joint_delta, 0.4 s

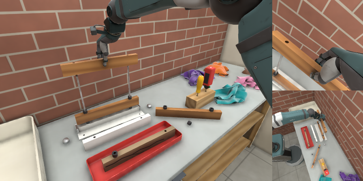R joints -10 31 69 39 10, 738 143 328, 6 11 -99, 100 4 6, 16, tips 16 31 124, 25 61 125, 7 61 126. Torso joints 616. Base. Camera 105 299 527, 79 -39 -48, -46 -89 -3

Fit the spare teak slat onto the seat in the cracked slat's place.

R500497522480500485t503531487i497485494m499485492 B500500500
